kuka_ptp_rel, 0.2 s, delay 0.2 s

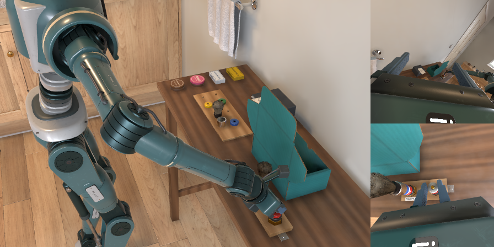R joints 31 88 -69 80 -45 18 -50, 435 -586 76, 64 8 -77, 10 -99 -2, 25. L joints 0 75 33 136 -70 38 8, 388 209 520, 65 -76 -7, -73 -64 23, 110. Torso joints 482. Base. Camera -71 -1198 962, 29 72 -63, 93 -38 -1

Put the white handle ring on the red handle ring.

R: PTP_REL {A1 -0.15, A2 -0.36, A3 0.13, A4 -0.49, A5 0.63, A6 0.17, A7 -0.73}
R: GRIP(36.2)
L: PTP_REL {A1 0.05, A2 0.29, A3 -0.21, A4 -0.01, A5 -0.04, A6 -0.28, A7 0.09}
